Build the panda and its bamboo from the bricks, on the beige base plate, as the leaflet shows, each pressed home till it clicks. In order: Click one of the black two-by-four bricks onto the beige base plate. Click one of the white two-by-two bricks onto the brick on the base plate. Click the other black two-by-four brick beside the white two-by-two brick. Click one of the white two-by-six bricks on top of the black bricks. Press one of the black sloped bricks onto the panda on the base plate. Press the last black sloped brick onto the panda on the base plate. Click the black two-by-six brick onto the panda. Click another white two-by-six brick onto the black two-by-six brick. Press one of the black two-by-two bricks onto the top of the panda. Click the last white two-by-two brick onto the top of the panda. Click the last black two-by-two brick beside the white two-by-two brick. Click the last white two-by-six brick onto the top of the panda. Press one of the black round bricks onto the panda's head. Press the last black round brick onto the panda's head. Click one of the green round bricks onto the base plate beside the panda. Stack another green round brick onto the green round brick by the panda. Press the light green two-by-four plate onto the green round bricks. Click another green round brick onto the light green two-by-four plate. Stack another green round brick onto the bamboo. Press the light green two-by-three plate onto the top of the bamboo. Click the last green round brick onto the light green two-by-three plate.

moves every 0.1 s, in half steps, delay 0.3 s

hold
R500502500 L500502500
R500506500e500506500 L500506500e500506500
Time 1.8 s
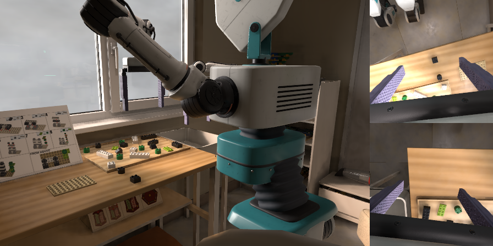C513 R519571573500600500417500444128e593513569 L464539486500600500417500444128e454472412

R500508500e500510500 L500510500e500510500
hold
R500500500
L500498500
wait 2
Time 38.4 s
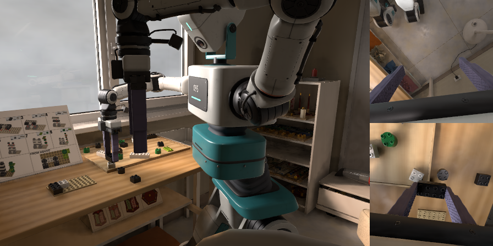C513 R418600521501600500564500423063e461522578 L474540387500600500523500403128e540472351

R432510418498498502500
R435514423498498502500
R450522441500498502500
R467528461500498502500
R483532482
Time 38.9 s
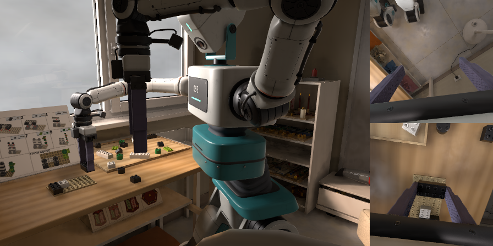C513 R400602498501600500566499424063e446525553 L474540387500600500523500403128e540472351

R493530495
R498520500
hold
hold
hold
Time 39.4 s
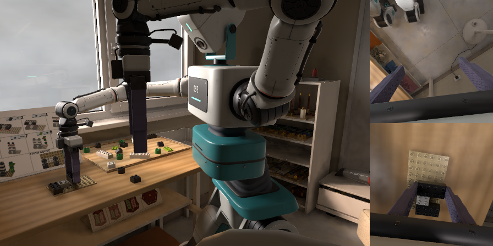C513 R394610491500600500566500425063e444529545 L474540387500600500523500403128e540472351

R498504500e500494498
R497508496
R497510496
R500514500
R498516500
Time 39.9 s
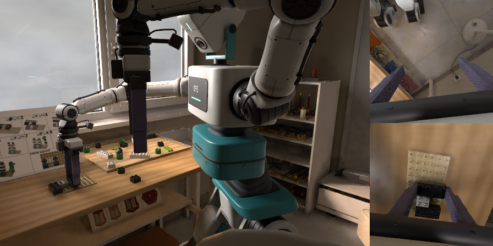C513 R393611490500600500566500425063e443528544 L474540387500600500523500403128e540472351

R500518500
R500526500
R500532502
R500534502
hold
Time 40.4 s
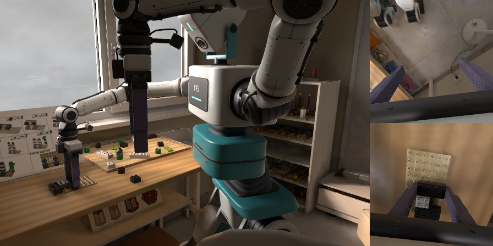C513 R393612490500600500566500425063e443529544 L474540387500600500523500403128e540472351

hold
R500514502
R500502502500500500513
R500500500
hold
hold
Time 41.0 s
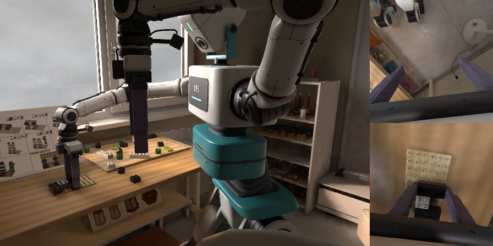C513 R393613490500600500566500425063e443530544 L474540387500600500523500403128e540472351

hold
hold
R500482502
R503466508500498500500
R507462533500492500500
R514468561500486500500
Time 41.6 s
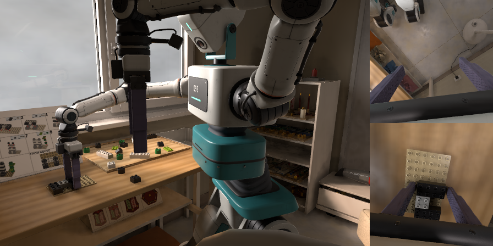C513 R393612490500600500566500425076e444529544 L474540387500600500523500403128e540472351

R520476586500482500500e527480579
R524482601500480498500e536484585
R525486607500478498500e544486588
R525490607500478500468
R525492607502478500500
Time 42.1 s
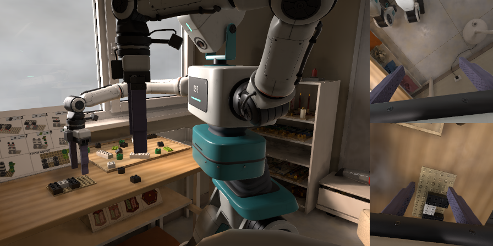C513 R397604508499600500576500434076e450524562 L474540387500600500523500403128e540472351

R525492609502478498500
R525494609502478498500
R527496607500478498500
R525496607500478500500
R525496607500478500500
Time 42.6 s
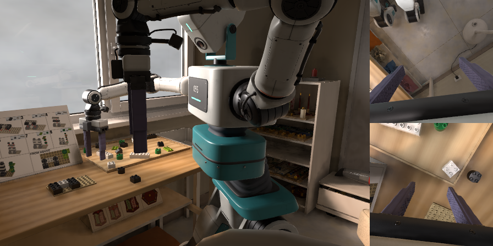C513 R404601538500600500588500452055e464523582 L474540387500600500523500403128e540472351

R525496607502478500500
R525496609502478500500
R525498609502478500500
R525498607500478500500
R525498607500478500500
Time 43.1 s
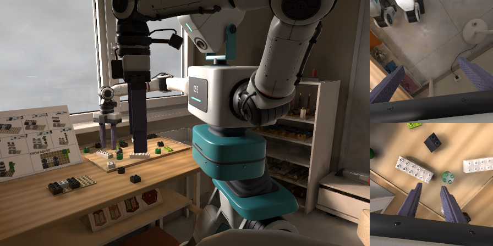C513 R411600567499600500596500471044e481524595 L474540387500600500523500403128e540472351

R525500607502478500500
R525500609502478500500
R525500609502478500500
R525502607500478500500
R523504608500478500500
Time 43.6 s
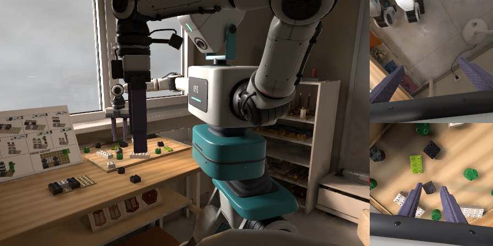C513 R418600597500600499600500492044e493524600 L474540387500600500523500403128e540472351

R523506608502478500500
R522508604502476502500
R521514594502478502500
R518518578502482500500
R512522549502488500500
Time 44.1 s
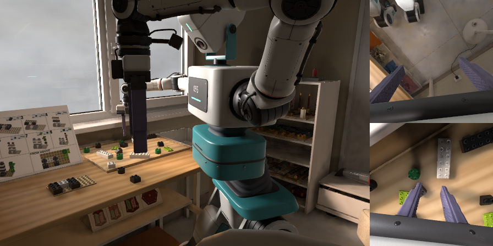C513 R425601626500600499599500513044e495524601 L474540387500600500523500403128e540472351

R503522522502494500500
R501514508
R498506502502498500500
hold
R500500500
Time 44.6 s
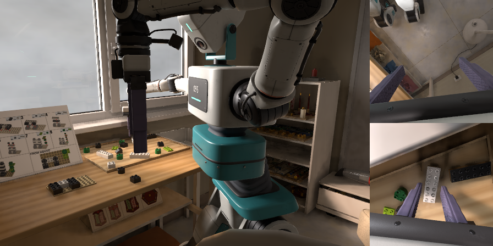C513 R428606638500600499597500522044e491525599 L474540387500600500523500403128e540472351

R500502500
R500510500
R500522500
R500530500
R498528498
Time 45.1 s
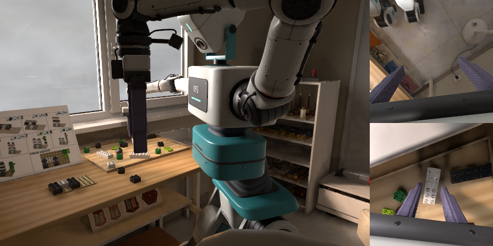C513 R428607638500600500597500523044e491525599 L474540387500600500523500403128e540472351

R500518500
R500506500
hold
R500500500500500500460
R500500500500500500460
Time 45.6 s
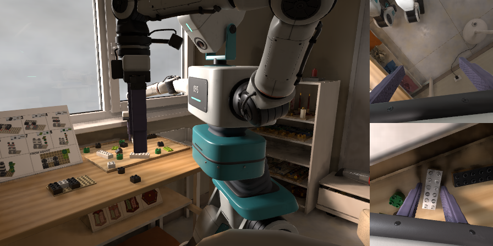C513 R428613638500600500597500523044e489527598 L474540387500600500523500403128e540472351

R500500500500500500460
R500500500500500500460
hold
hold
hold
hold
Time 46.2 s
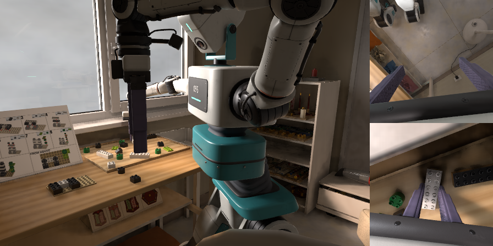C513 R428613638500600500597500523031e489527598 L474540387500600500523500403128e540472351

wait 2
R500482498
R498468490
R496464464500506502500
R492468436500514500500
R488474413500518500500
R486480397498520498500
R483484391498522498500
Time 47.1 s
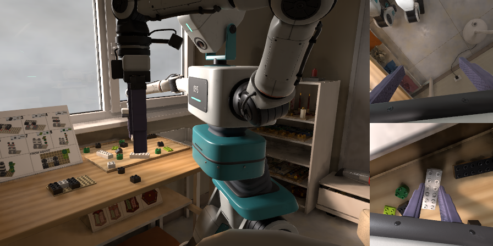C513 R427606630500600501598500518031e495524601 L474540387500600500523500403128e540472351

R481488392498522500500
R479490392498522500500
R479490394498522498500
R477490394498522498500
R477492392498522500500
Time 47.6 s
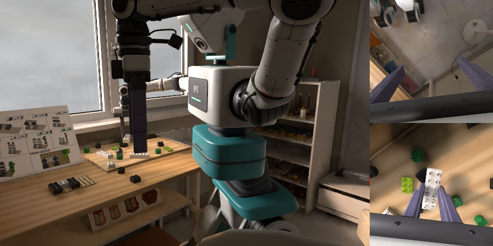C513 R422601602499600501600501498031e497524601 L474540387500600500523500403128e540472351

R475494393500522500500
R473494395500522500500
R473494395498522500500e443500475
R471492395498522500500e441494471
R469492394498522500500e437502461
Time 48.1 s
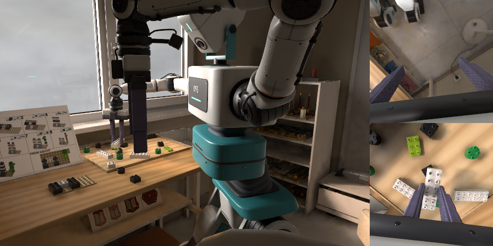C513 R415599573500600501598500478031e486525597 L474540387500600500523500403128e540472351

R469494396500522500500e434506456
R467496396500522500500e433502450
R465496396498522500500
R463496396498520500500
R464498398500520500500
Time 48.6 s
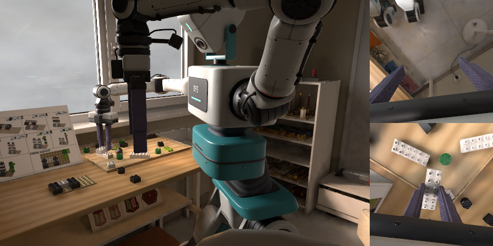C513 R407597544500600501591500458031e469525586 L474540387500600500523500403128e540473351

R462498399500522502500
R461498397498522502500
R459500397498522502500
R458504399500522502500
R458508401500520502500e460500399
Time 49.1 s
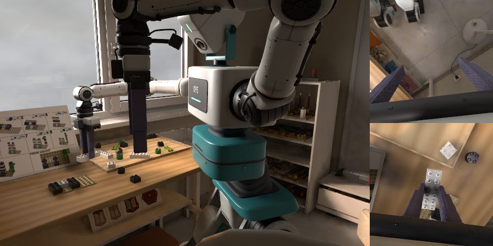C513 R397597516500600500580500441031e452527566 L474540387500600500523500403128e540473351

R459510407500520502500e468496398
R466518428498516502500e479508416
R476526453498510502500e489514443
R487530480
R495530495500502502500
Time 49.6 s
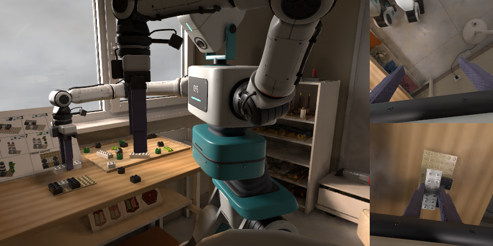C513 R386599491501600500568500426031e443528540 L474540387500600500523500403128e540472351

R498518500
hold
hold
hold
R500504500
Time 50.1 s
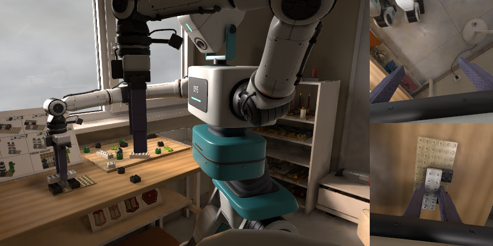C513 R385605488500600500566500425031e442531536 L474540387500600500523500403128e540472351

R500510500500498500500
R500512500
R500514500
R500518500
R500524502
R500534502
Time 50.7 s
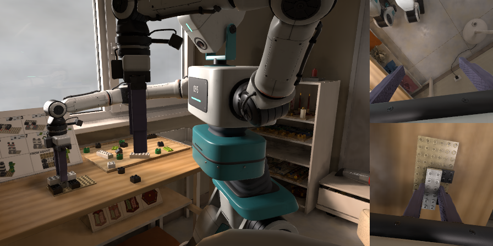C513 R385607488500600500567500425031e442532535 L474540387500600500523500403128e540472351

R500542502
R500544502500500498500
hold
hold
R500518502
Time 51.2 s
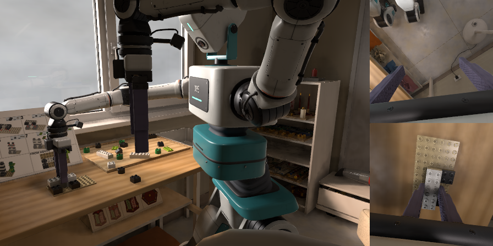C513 R384609488499600500567500425031e442533535 L475540387500600500523500403128e540472351

R500502502502500498513
R500500502
hold
R502500500500500500500
hold
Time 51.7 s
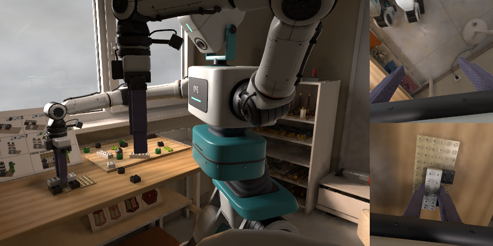C513 R384609488500600500567500425031e442533535 L474540387500600500523500403128e540473351

hold
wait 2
R500478502
R501458508
R509450533500502500500
R520454562500504500500e509474569
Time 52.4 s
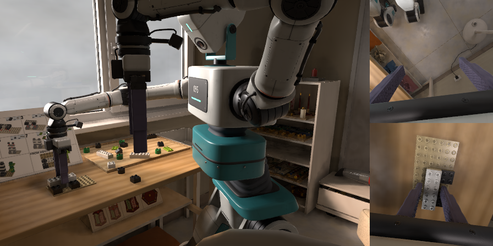C513 R385608488500600500567500425044e442532536 L474540387500600500523500403128e540472351

R526464587500506500500e521474592
R532478600500506498500
R535490606500506498500
R535494606500508498500
R533498606500508498500
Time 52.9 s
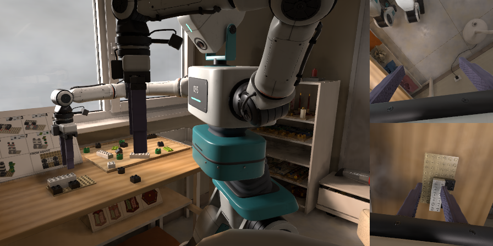C513 R389597503499600500564501423044e447526555 L474540387500600500523500403128e540473351

R533500608500508498500
R533504608500506498500
R533504606500506498500
R533506606502508500500e558494558
R535508606502508500500e559488553
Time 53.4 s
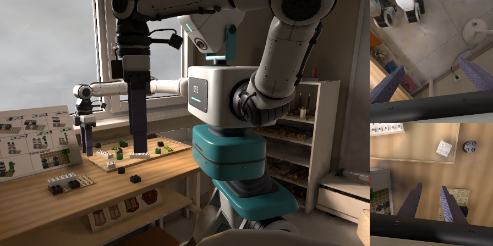C513 R398595532500600500558500419044e461526578 L474540387500600500523500403128e540473351

R535510606500508498500
R533510606500508498500
R533514606502506500500
R530518603502506500500
R527522591500508500500
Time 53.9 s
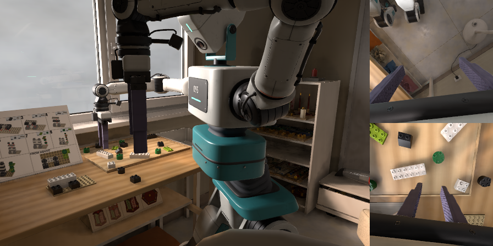C513 R408597561500600499553500415044e478525593 L474540387500600500523500403128e540473351

R522526574500508500500
R515528544
R507526519
R501516506
R500506502
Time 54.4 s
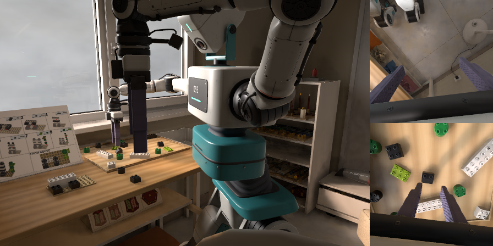C513 R415603585500600500547500412044e488525598 L474540387500600500523500403128e540473351

hold
hold
R500510500
R500522500
R500530500
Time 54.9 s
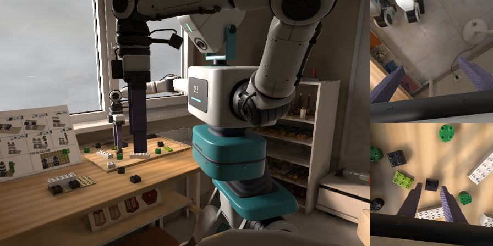C513 R415606586500600500547500412044e488525598 L474540387500600500523500403128e540473351

R500530500
R500518500
hold
R500500500
R500500500500502500460
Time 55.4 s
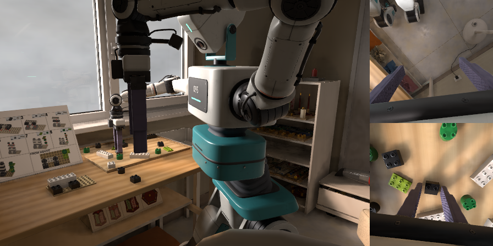C513 R415612586500600500547500412044e487527598 L474540387500600500523500403128e540473351

R500500500500502500460
R500500500500500500460
hold
R500500500500500500469
hold
hold
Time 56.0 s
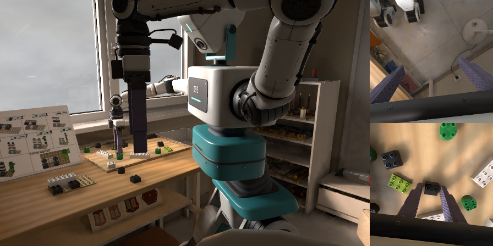C513 R415612586500600500547500412031e487527598 L474540387500600500523500403128e540473351

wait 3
R500484498
R499468492500496500500
R497462470500488500500
R498468446500478500500
R495474430500470500500
R492480424500466500500
